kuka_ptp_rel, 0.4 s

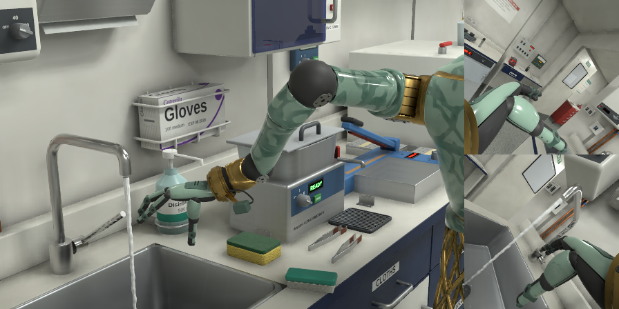R joints 108 7 -45 115 8 50 44, 358 -494 986, 23 -38 -89, 50 -74 45, 81, tips 13 -10 103, 18 89 104, 3 90 105. L joints 131 66 49 111 30 -13 -17, 452 107 1247, 4 -100 -5, -100 -5 5, 81, tips 13 10 103, 18 -89 104, 3 -89 105. Torso joints 773. Camera 1131 282 1422, -75 -60 -27, -62 78 -2

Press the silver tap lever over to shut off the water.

R: PTP_REL {A1 -8.83, A2 6.40, A3 0.93, A4 -17.95, A5 6.92, A6 -8.09, A7 -1.66}
L: PTP_REL {A1 0.11, A2 0.10, A3 -0.05, A4 0.16, A5 -0.04, A6 0.07, A7 0.01}
